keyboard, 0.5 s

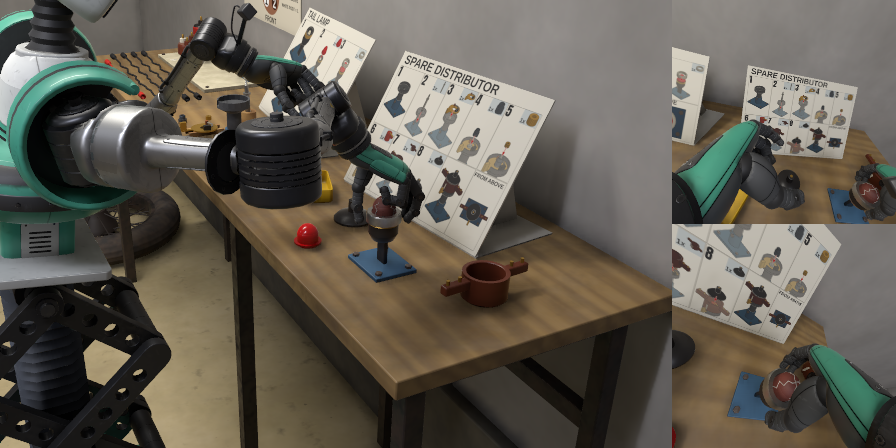R 86 549 1201, -1 100 -1, 98 1 18, 65, tips 15 7 125, 24 87 125, 6 87 125, -9 40 65, -21 39 59. L -40 428 1401, 55 66 -51, -68 0 -73, 49, tips 15 -3 125, 15 -91 125, 6 -43 74, -10 -40 66, -22 -39 60. Base. Camera 646, 1 43 90, 100 -1 0

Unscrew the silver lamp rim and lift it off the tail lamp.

R> d2 r1 e44 l1 x7 thumb 0 1 0 index -1 -2 0 middle 0 -2 0 L> x1
